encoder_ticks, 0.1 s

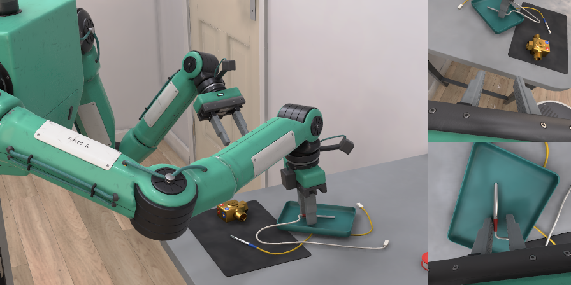R joints 68 9 -74 74 -118 90 34, 659 35 22, 10 4 -99, 46 -89 1, 21. L joints 5 14 13 135 56 -100 153, 475 234 107, 50 -58 -64, -75 -66 1, 45. Torso joints 586. Camera 744 -1282 730, -19 90 -38, 98 19 -3
2827,2146,1203,2892,707,3075,2435,21,2105,2212,2201,3587,2684,906,3788,45,586

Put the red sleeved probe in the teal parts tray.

2833,2146,1206,2897,712,3082,2438,21,2104,2212,2201,3587,2684,906,3788,45,586
